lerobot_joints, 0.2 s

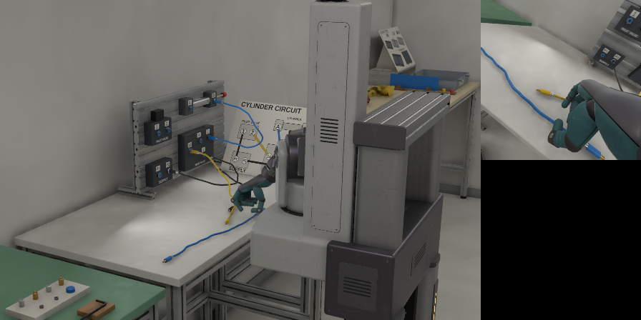R joints 59 75 43 41 -74 -71, 412 -358 22, -3 25 -97, 99 10 0, 10, tips 17 27 104, 17 68 106, 6 36 87, -9 31 79, -18 32 70. Torso joints 697. Base. Camera -570 1583 809, 44 -86 -27, -89 -46 0
{"j1.pos": 59.1, "j2.pos": 75.1, "j3.pos": 43.1, "j4.pos": 40.8, "j5.pos": -74.4, "j6.pos": -71.4, "grip.pos": 11, "thumb_x.pos": 17.2, "thumb_y.pos": 27.2, "thumb_z.pos": 104.1, "index_x.pos": 17.4, "index_y.pos": 68.3, "index_z.pos": 105.5, "middle_x.pos": 6.4, "middle_y.pos": 36.2, "middle_z.pos": 86.6, "ring_x.pos": -8.9, "ring_y.pos": 31.4, "ring_z.pos": 78.6, "little_x.pos": -18.2, "little_y.pos": 32.0, "little_z.pos": 70.1, "t1.pos": 696.9, "forward.pos": 0.0, "left.pos": 0.0, "turn_left.pos": 0.0}

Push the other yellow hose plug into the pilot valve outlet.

{"j1.pos": 56.5, "j2.pos": 75.7, "j3.pos": 47.5, "j4.pos": 40.6, "j5.pos": -76.3, "j6.pos": -72.8, "grip.pos": 11, "thumb_x.pos": 18.1, "thumb_y.pos": 27.4, "thumb_z.pos": 103.9, "index_x.pos": 17.3, "index_y.pos": 68.7, "index_z.pos": 105.5, "middle_x.pos": 6.2, "middle_y.pos": 35.5, "middle_z.pos": 86.1, "ring_x.pos": -9.0, "ring_y.pos": 31.3, "ring_z.pos": 78.2, "little_x.pos": -17.9, "little_y.pos": 31.9, "little_z.pos": 71.0, "t1.pos": 696.9, "forward.pos": 0.0, "left.pos": 0.2, "turn_left.pos": 0.0}
